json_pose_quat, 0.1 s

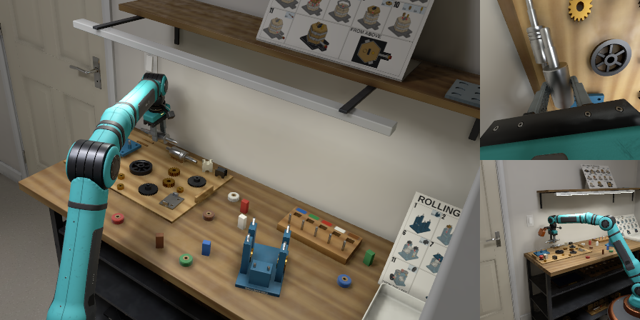R 804 457 114, 11 2 -99, -98 -17 -12, 41. Base. Camera -253 -735 1014, 68 51 -53, 64 -77 9
{"arm": {"position": [0.804, 0.457, 0.114], "rotation": [0.046, -0.764, 0.643, -0.036], "gripper": 0.041}, "base": [0.000, 0.000, 0.000]}

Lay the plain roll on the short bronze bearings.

{"arm": {"position": [0.780, 0.378, 0.142], "rotation": [0.037, -0.778, 0.626, -0.030], "gripper": 0.031}}
